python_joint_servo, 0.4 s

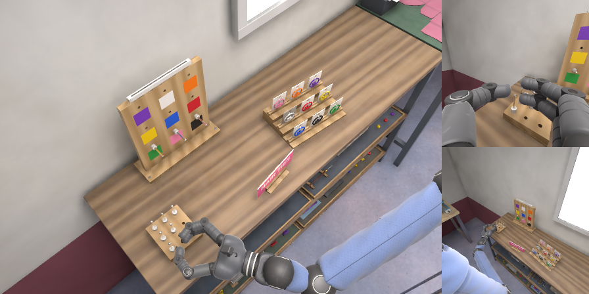R joints 9 18 -70 98 48 -11 104, 667 130 114, 94 33 -6, 33 -94 1, 14, tips 0 -19 158, 15 18 161, -15 18 160. Torso joints 912. Base. Camera 340 300 1069, 37 -41 -83, -79 -61 -5
arm.servo_j([0.156, 0.317, -1.216, 1.707, 0.843, -0.184, 1.812])
arm.gripper.move(0.014)
arm.move_thumb(0.000, -0.019, 0.158)
arm.move_index(0.015, 0.018, 0.161)
arm.move_middle(-0.015, 0.018, 0.160)
torso.move(0.912)
base.move(0.000, 0.000, 0.000)

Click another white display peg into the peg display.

arm.servo_j([0.155, 0.297, -1.210, 1.628, 0.830, -0.138, 1.853])
arm.gripper.move(0.015)
